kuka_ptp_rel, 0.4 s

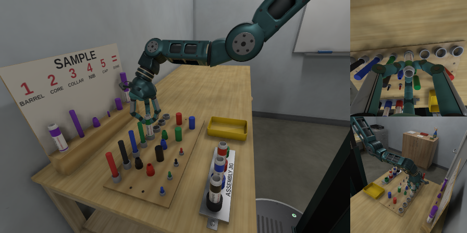R joints 0 34 59 34 -70 120, 602 62 91, 0 0 -100, -57 -82 0, 19, tips 0 -17 152, 16 9 152, -15 9 152. Torso joints 805. Base. Camera 289 520 406, 35 -79 -50, -93 -36 -6

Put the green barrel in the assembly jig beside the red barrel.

PTP_REL {A1 -0.27, A2 -6.43, A3 22.23, A4 -2.03, A5 -13.13, A6 9.01}
GRIP(3.6)
SET_thumb({thumb_x 0.0, thumb_y 2.3, thumb_z -2.0})
SET_index({index_x -2.9, index_y -2.3, index_z -3.7})
SET_middle({middle_x 3.6, middle_y -1.6, middle_z -3.1})
